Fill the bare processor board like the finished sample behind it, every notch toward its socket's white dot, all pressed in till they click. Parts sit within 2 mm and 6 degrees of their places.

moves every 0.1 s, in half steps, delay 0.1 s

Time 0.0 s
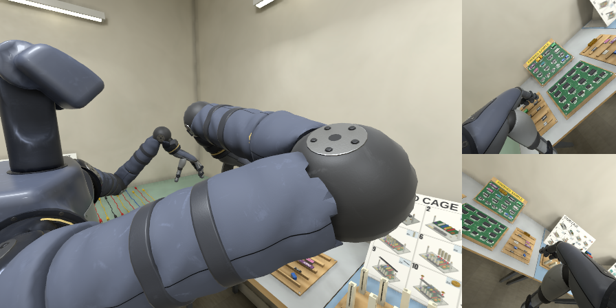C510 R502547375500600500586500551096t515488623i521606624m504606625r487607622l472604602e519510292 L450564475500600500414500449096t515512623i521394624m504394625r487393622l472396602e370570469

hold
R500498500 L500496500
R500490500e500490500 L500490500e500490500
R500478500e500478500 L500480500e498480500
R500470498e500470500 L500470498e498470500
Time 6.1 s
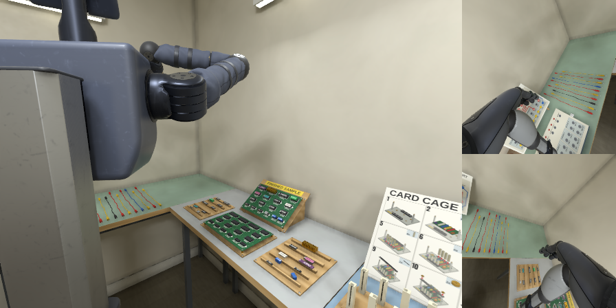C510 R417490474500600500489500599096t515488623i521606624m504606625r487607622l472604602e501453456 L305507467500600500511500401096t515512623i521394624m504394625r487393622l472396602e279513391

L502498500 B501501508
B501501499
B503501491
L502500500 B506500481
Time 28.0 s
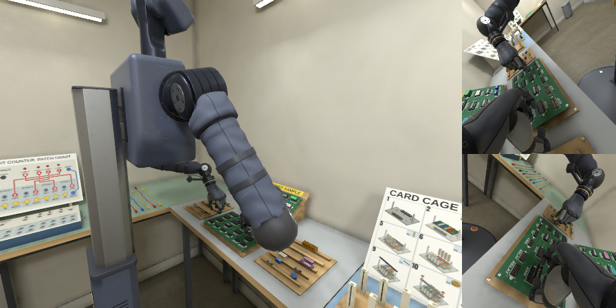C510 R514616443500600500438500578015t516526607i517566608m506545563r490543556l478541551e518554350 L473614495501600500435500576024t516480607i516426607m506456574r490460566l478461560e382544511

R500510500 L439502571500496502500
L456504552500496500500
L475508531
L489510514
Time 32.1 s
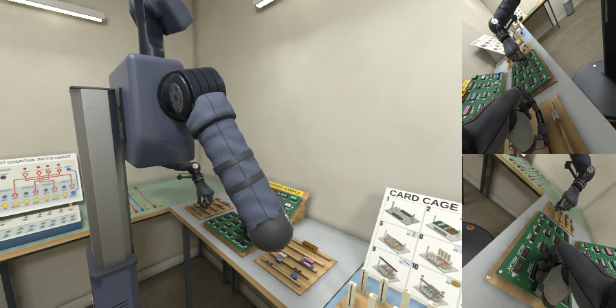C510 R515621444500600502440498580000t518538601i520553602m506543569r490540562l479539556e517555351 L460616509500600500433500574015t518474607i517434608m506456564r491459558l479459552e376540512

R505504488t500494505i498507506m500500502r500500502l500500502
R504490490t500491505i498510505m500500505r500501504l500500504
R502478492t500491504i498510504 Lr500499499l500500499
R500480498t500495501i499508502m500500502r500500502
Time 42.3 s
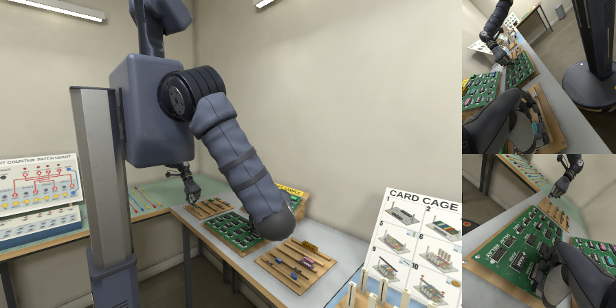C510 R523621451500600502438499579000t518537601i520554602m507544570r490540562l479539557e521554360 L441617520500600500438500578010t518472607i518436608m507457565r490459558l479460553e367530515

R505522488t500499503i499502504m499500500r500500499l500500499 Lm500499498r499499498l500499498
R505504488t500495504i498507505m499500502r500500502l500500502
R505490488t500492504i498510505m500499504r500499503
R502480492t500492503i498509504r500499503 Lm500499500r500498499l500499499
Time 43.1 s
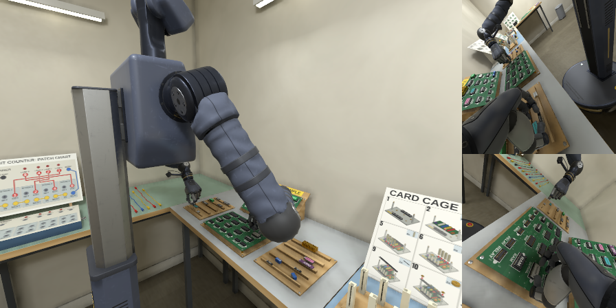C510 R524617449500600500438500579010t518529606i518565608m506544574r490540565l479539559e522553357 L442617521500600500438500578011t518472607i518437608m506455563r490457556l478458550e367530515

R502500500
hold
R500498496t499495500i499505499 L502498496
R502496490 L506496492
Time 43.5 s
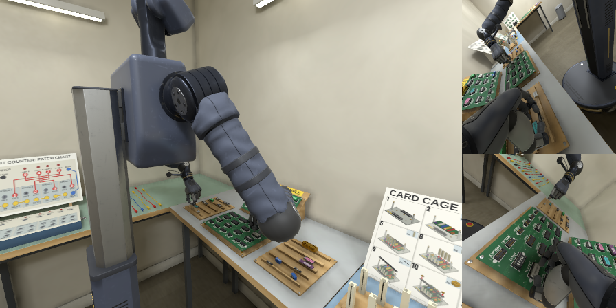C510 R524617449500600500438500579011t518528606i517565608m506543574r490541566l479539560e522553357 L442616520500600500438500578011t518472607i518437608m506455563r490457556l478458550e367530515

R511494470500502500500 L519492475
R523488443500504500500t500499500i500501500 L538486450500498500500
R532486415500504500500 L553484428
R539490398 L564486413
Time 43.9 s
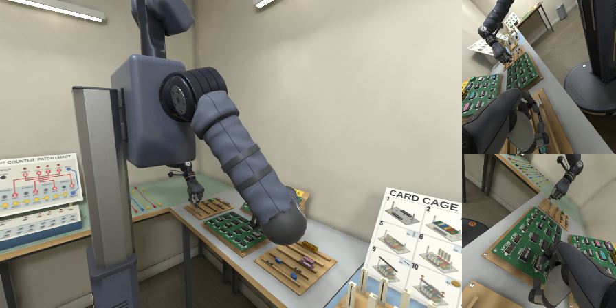C510 R528615437500600500440501580017t517525606i517569607m506543574r490541566l479539560e523549346 L450614510500600500437500578011t518472607i518437608m506455563r490457556l478458550e368532514

R541494396500504502500 L570490407500498500500
R538498402 L572496407
R530500421500504500500 L568500411
R518502449 L564500417500498500500
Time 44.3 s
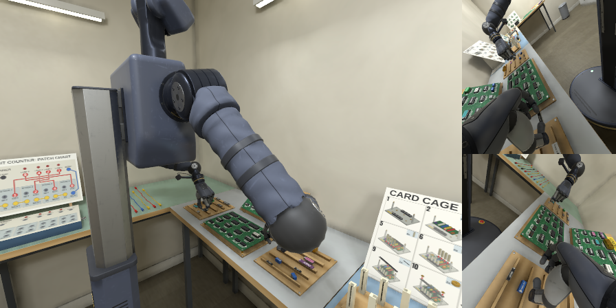C510 R537614416500600500442500582016t517525606i517569607m506543574r490541566l479539560e524540330 L465613490500600500436500577011t518472607i518437608m506455563r490457556l478458550e377543510

R509504472 L551502432
L532510455
R500502500 L517518477
L504522492
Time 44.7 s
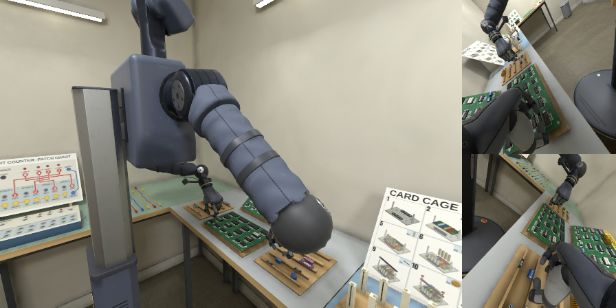C510 R538614412500600500442500582016t517525606i517569607m506543574r490541566l479539560e523539328 L473615479499600500436499577011t518472607i518437608m506455563r490457556l478458550e384550505

L500518500
L498512500
L500506500
hold
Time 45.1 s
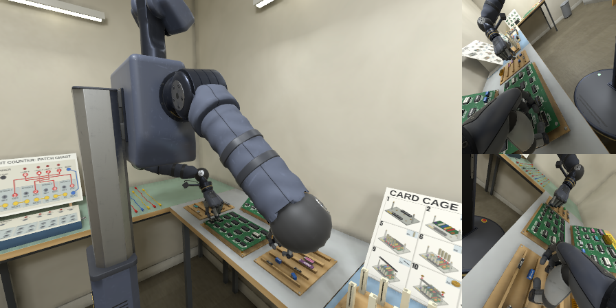C510 R538614412500600500442500582016t517525606i517569607m506543574r490541566l479539560e523539328 L473618479499600500436500577011t518472607i518437608m506455563r490457556l478458550e385551504

R500502500
hold
hold
R500504500500502500500 L498502500
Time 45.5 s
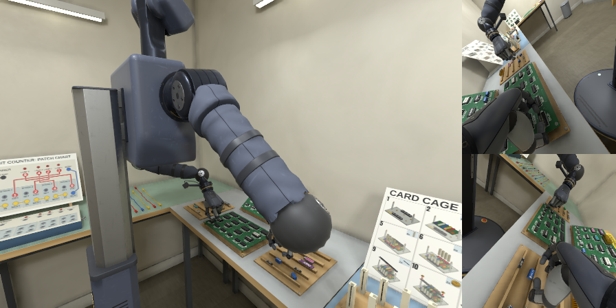C510 R538615412500600500442500582016t517525606i517569607m506543574r490541566l479539560e523539328 L474618479500600500436500577011t518472607i518437608m506455563r490457556l478458550e385551504

R500512500 L498504500
R498520500500502500500 L498506500
R498524500 L500508500
R500526498 L500508500
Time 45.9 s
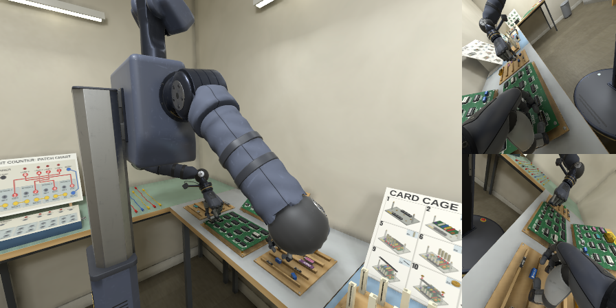C510 R538619412500600500444500583016t517525606i517569607m506543574r490541566l479539560e522541329 L473619479499600500436500577011t518472607i518437608m506455563r490457556l478458550e385551504

R500522500t500504500i500496500 Lt500495497i501506497
R500514500t500505500i500495500 Lt500498499i501502499
R502508500 L500500500t500501500i500499500
Ri501495500 L500496500t500503500i500498500
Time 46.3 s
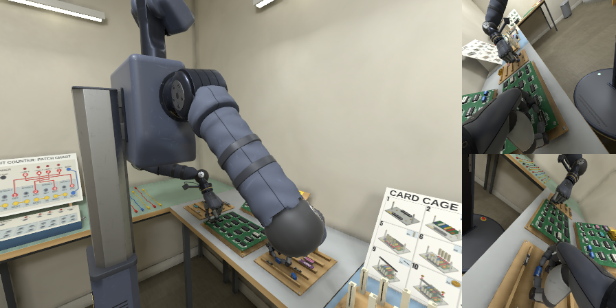C510 R538622412500600500444500583010t517529606i517565608m506543574r490541566l479539560e521542330 L473619479500600500436500577011t518472607i518436608m506455563r490457556l478458550e385551504

Ri501495500 L500492500t500498499i500502499m500501511r500503510l501503509
Rt501501500i501495500 L500490500t500495498i501505498m500501510r500503509l501503508
Rt501498500i500499500 L498494502t500492497i501507497m500501505r500502505l501501504
Rt500501499i500499499m500500499r500500499l500500499 Lt500496500i501505500m500500503r500500503l500500503
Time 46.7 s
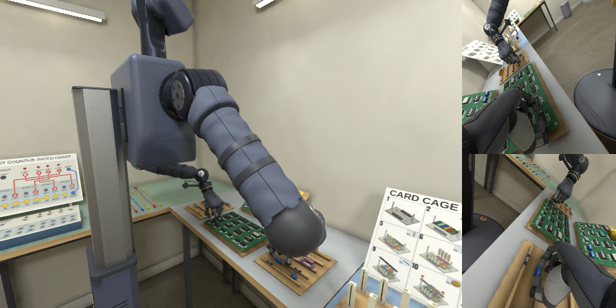C510 R538622412500600500444500583008t518529607i518561608m506543574r490541566l479539560e521542330 L473618479500600500436500577006t518469605i518440607m507456572r490460564l479461558e384550504

Rt500504498i500497498m500500497r500500497l500500497 L500500502t500498501i500503501
R500496500t500506497i501496497l501500497 L500502502i500502502
R500492500t500506498i501494498m500500497r500500497 L498504504t500498501r500500501
R500486500i501493497m500500497r500500497l501501498 L498508502t500497500i500501500
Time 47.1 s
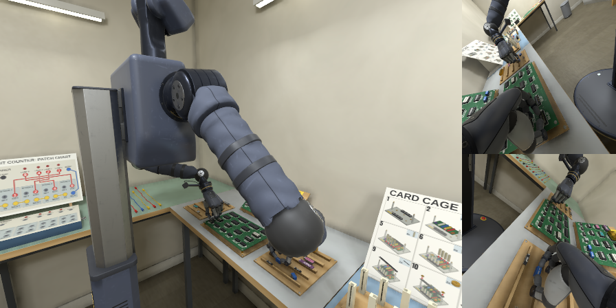C510 R538621412500600500444500583007t518531606i518562608m506543571r490540563l479539557e522542330 L473618480500600500436500577001t518466607i519443608m507457574r490460566l479461560e384550504

R500478500m500500497l500500498 L500512500t500500499i500502499
R498472500m500500497r500500497l500500498 L500522498t500497498i501504498m500500499r500500499l500500499
R498474500m500500497r500500497l500500498 L498532500t500496498i501505498m500500497r500500497l501500497
R500486500 L496536502t500494498
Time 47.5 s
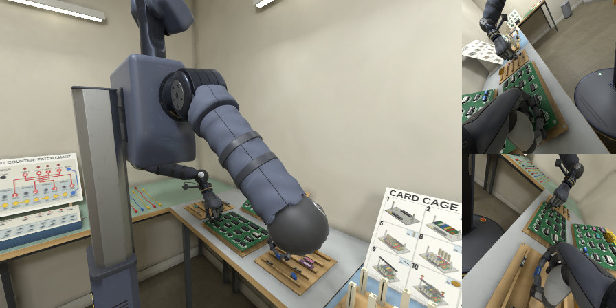C510 R537616412500600500444500583007t518531607i518562608m506543568r490540560l479539554e523539328 L474620479501600500436501576000t518464604i520447604m507457573r490460565l479461559e385551503

Rm500500497r500501497l500501498 L494540504t500496500m500500497r500500497
Lm500500497r500500497l501500497
R502500506 L490534506r500500498l500500498
Rm500501498r499501499l500501499 L490520506t500501504i499498505m500500499r500500499l500500499
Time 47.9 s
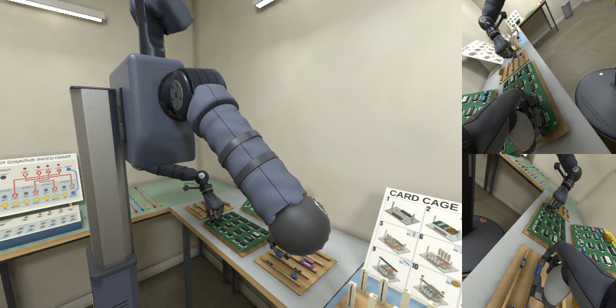C510 R537615412500600500444500583007t518531607i518562608m506544565r491541557l479540552e523539328 L474621479501600500435501576000t518461601i520448601m507456569r490460561l479461555e385551503

L490502506t500504505i498493506m500500502r500500502l500500502
L490488506t500507504i498490505m500501504r500500504
Rm500501499r500501499l500501499 L492478504500500500500t500507503i498490504r500500504
L498482500m500500502l500500502
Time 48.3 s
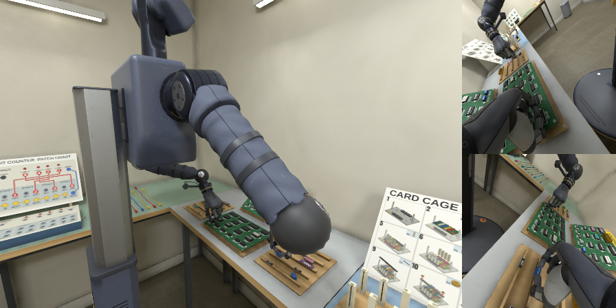C510 R538615412500600500444500583008t518531607i518562608m506545563r490542556l478541551e523539328 L473618480500600500436500577003t518466606i518439607m507457572r490460564l479461557e384550505

L500492498i500498501m499499502r500500502
Ll500500502
Li500501500
L500500502t500504500i499497500m500500501
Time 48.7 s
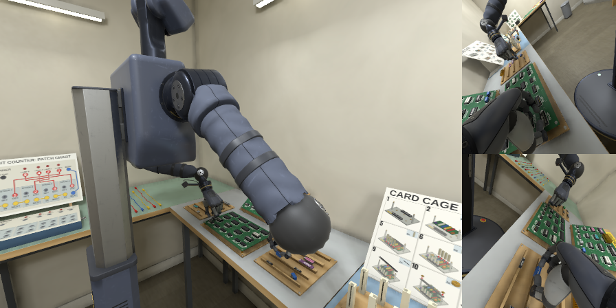C510 R538615412500600500444500583008t518531607i518562608m506545563r490543556l478542551e523539328 L473617479500600500436500577006t518468606i518437608m506456574r490460566l479461559e384550505

R494498504 L496498508t499513500i498488499
R485494511 L489496518t498514502i498486500
R465488528500498500500 L476492541t498511502
R442484543500494500500 L463486568500498500500t499505500i500496500
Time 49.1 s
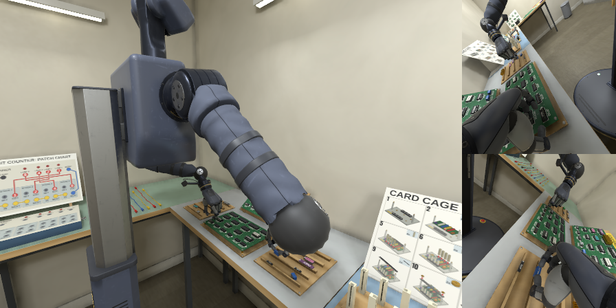C510 R534614415500600500443500582008t518531607i518562608m506545563r490543556l478542551e523540329 L470616484500600500436500577026t516482608i516424608m506457574r490460566l479461559e381547507

R425484557500494500500 L450488590
R415488566500494500500 L443492602e463454526
R417494564500494500500 L441496605
R427500557500496500500 L443500604500498500500
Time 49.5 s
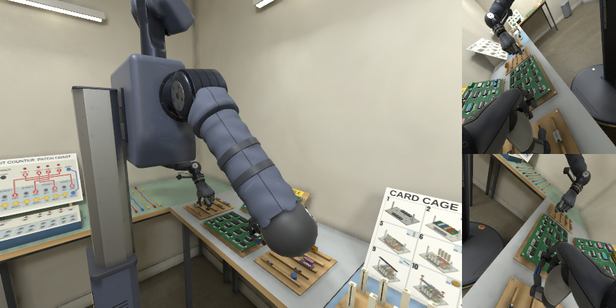C510 R516611429500600500439500579008t518531607i518562608m506545563r490543556l478542551e520547336 L458614506500600500435500576028t516483607i517424608m506457574r490460566l479461559e373537514

R448508540500496500500 L448502598
R469514523 L452502588
R488520509 L465502562
R496520502 L478506535
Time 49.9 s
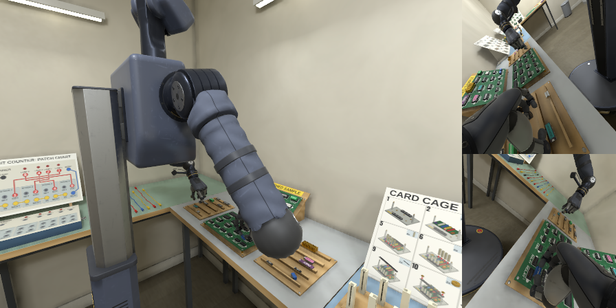C510 R508614435500600499438500578008t518531607i518562608m506545563r490543556l478542551e517551341 L448614524500600500434501575028t516483607i517424608m506457574r490460566l479461559e371531516

R500516498 L491508516
R500510500 L498510504
R500504500 L500508500
L500504500
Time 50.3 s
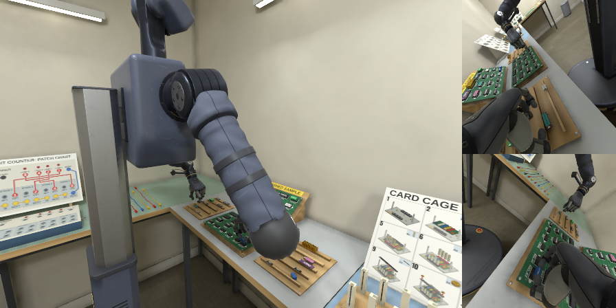C510 R508617435500600500438500578008t518531607i518562608m506545563r490543556l478542551e516552342 L447616527500600500434500575028t516483607i517424608m506457574r490460566l479461559e371532516

hold
hold
R500502498500498500500 L500506498500498500500
R500504498 L502514500500496500500
R500506500500498500500 L500522500
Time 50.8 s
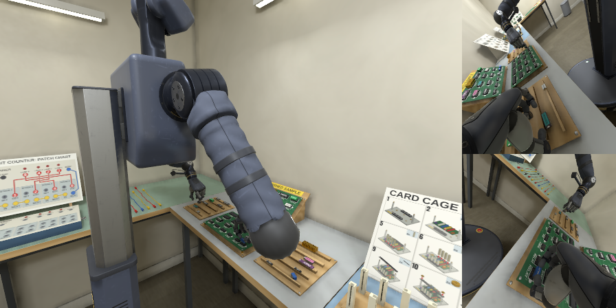C510 R508617435500600500437500578008t518531607i518562608m506545563r490543556l478542551e516552342 L447617527500600500433500575028t516483607i517424608m506457574r490460566l479461559e372533516

R498506500 L500524500500498500500
R498506500 L500524500
Rt500504498i501494497 L500522500t501495500i500504500
Rt500501500i500498499 L500516500t501494500i500505500
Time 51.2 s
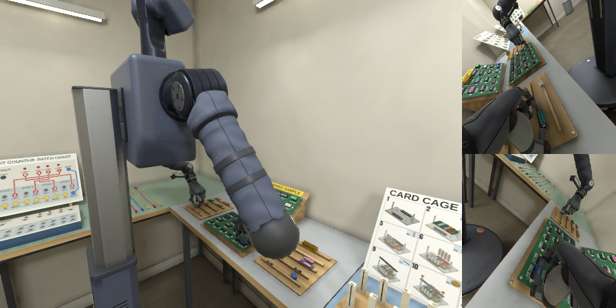C510 R508618435500600500437500577008t517531606i518562608m506545563r490543556l478542551e516552342 L447622527500600500433500574028t516483607i517424608m506457574r490460566l479461559e374536514

R500500500t500499500i500501500 L500508502i500505500
R500496500t500497500i500502500 Li500505500
R500490500t500501499i500499499m500498512r500498510l501497509 Li501505500
R500490500t501505499i501496499m500498510r500498509l501497508 Li501505500
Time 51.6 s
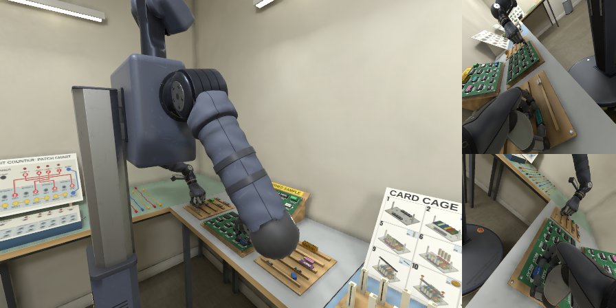C510 R508617435500600500437500577010t517529606i518563608m506545563r490542556l478542551e516552342 L447624527500600500433500574019t517477607i517430608m506457574r490460566l479461559e374537514

R502494498t501508498i501493498m500499505r500499505l501499504 Lt499502499i500501499
Rt500504500i500496500m500501503r500500503l500500503 Lt500498498i500502498m500500497r500500498l500500498
R502500498i500496501 Lt500498499r500500497
Rt499500501i500497501 L500498500t500497500i500503500m500500497l501500497
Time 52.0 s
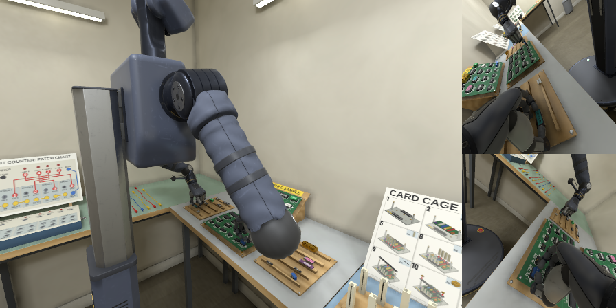C510 R508616434500600500437500577000t518536605i519557607m507543572r490540564l479539558e517551341 L447624527500600500433500574019t516478606i517431607m506457573r490460565l479461558e374537514

R502504500t500501501i501496501 L500492500t500498500m500500497r500500497
R502508500t500503500i501495500 L500484498m500500497r500500497l500500498
R500514500t500504500 L500476498m500500497l500499498
R500522500 L500472500t500498499m500500497r500499498
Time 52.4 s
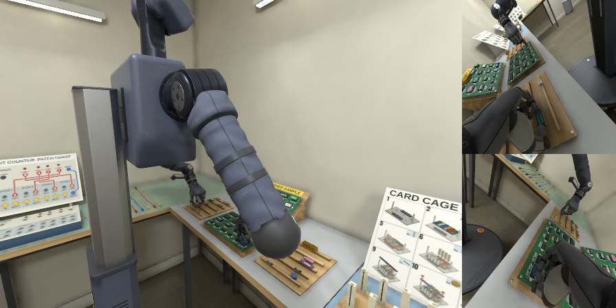C510 R509617435500600500437500577000t518537606i519552608m507544574r490540566l479539560e517552342 L447621527500600500433500574018t517477607i517431608m506456569r491460562l479461556e372535515

R500532496t500504500 L500472500
R502538494t500503501 L502484500
R502542494t500502501 L504496502
R502542494
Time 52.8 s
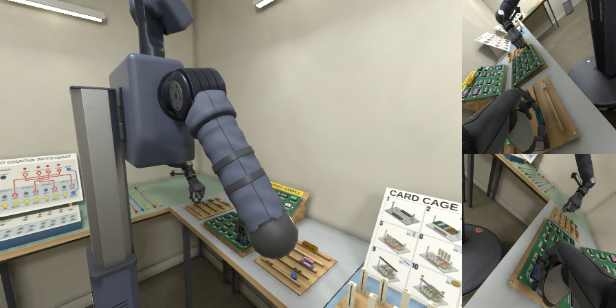C510 R508618435500600501437499578000t518539604i520551605m507544574r490540566l479539560e516552343 L446617526500600500433500574018t517477607i517431608m506456567r491459560l479460555e371533516

R502538492t500495503i498510504
R502524492t500494504i497513505
R502506492t500493505i497514506
R500490494t500491506i496515507e496500492
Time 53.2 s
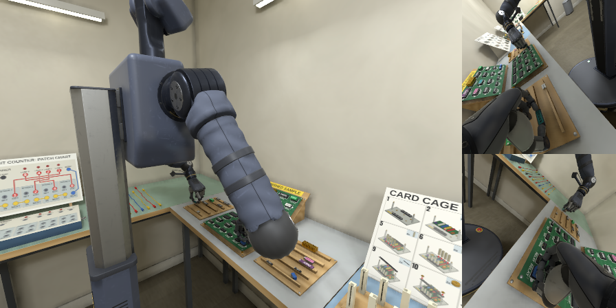C510 R508619435500600500437500577000t517539603i520554603m507544574r490540566l479539560e517552342 L447617527500600500433500574018t517477607i517431608m506456567r491459560l479460555e371533516

R500480496t500492505i497512506
R498482498t500496502
R500492500t500501499i500497499
Rt500503498i501493498
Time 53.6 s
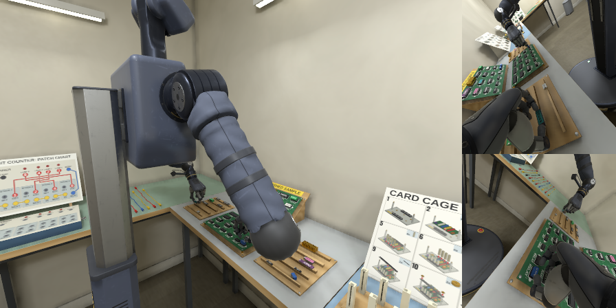C510 R508615434500600500437500577011t517530609i517568611m507544574r490540566l479539560e517552341 L447617527500600500433500574018t517477607i517431608m506456567r491459560l479460555e371533516

Ri501493497
R502500500t500496499i500503498 L502500498
R508498496t499486500i499513499 L506498494
R520498491t498484502i498515500 L515494485
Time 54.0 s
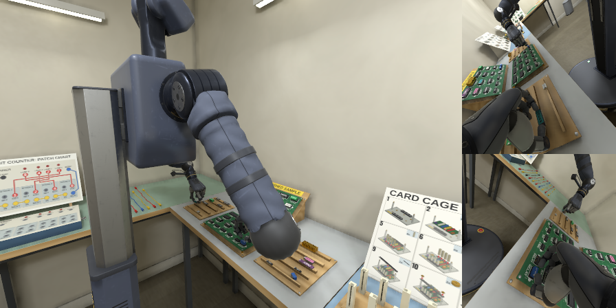C510 R509615434500600500437500577008t517531606i518564608m507544574r490540566l479539560e517551341 L447617526500600500433500574018t517477607i517431608m506456567r491459560l479460555e371533516

R551496482t498489501 L540490464
R581494470t499496500 L565486443500502500500i501504498r499499499
R608496459 L584488424
R622498455500502500500 L596490412500502500500
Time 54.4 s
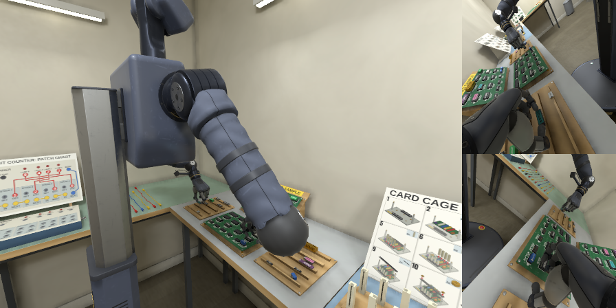C510 R522614429500600500436500577028t516518607i516577608m507544574r490540566l479539560e523546338 L458614517500600500433500574018t517477607i517431608m506456567r490459560l479460555e377538515

R628498456 L598494410500504500500
R626500454 L598498410
R618500457 L598500410500502500500
R604500463 L598500412l500500499
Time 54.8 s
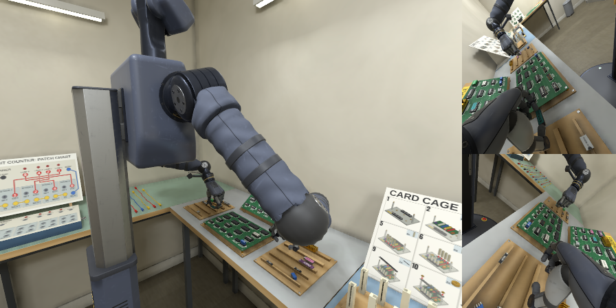C510 R551614419500600500437500578028t516518607i516577608m507544574r490540566l479539560e530541340 L480613497500600500435500576018t517477607i517431608m506456567r490459560l479460554e393549510

R575504471500502500500 L592500416500502498500t500497499i500505498m500499499r500500499
R545508484 L582500424500504498500r500499498l500499498
R518510493 L556506447t500496498i501506497m500499498r500499498
R504508498 L533512469t500498498i501504498r500499498
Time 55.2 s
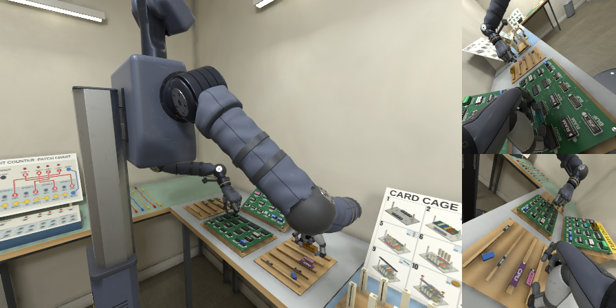C510 R565615414499600500438499578028t516518607i516577608m507544574r490540566l479539560e533541344 L499613479500600500437500577019t517477607i517431608m506456566r490458558l478459553e410556504

R498506500 L515520487t500498499
R498504502 L502522498m500500501r500500501l500500501
L498516500
L500508500i500504499m500501502l501501501
